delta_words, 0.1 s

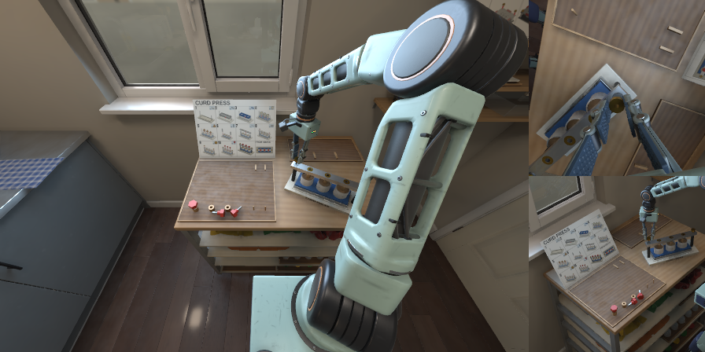R 140 505 544, 0 100 1, -57 0 82, 24. Base. Camera 1561, 0 76 65, 100 0 0

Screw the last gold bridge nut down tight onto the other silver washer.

R left 1 down 2 close 8 B500500500
